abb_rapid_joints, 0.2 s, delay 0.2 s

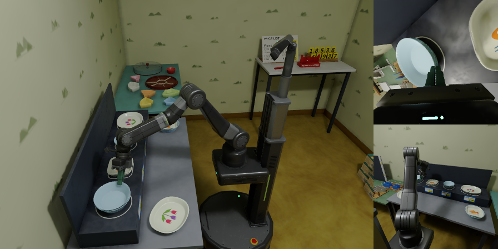R joints -23 48 55 23 60 35, 691 279 161, 16 43 -89, -31 -83 -45, 2. Torso joints 410. Base. Camera 439 1198 1055, -7 -84 -54, -100 8 -1
MoveAbsJ [-22.7,47.8,55.3,22.7,59.7,34.6], vmax, fine, tool0;
g_MoveTo 2.1;
Set_torso [410.3];
Set_base [0.0,0.0,0.0];

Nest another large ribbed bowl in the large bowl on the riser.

MoveAbsJ [-22.7,47.9,55.3,22.7,59.7,34.7], vmax, fine, tool0;
g_MoveTo 18.1;
Set_base [0.0,-0.2,0.0];
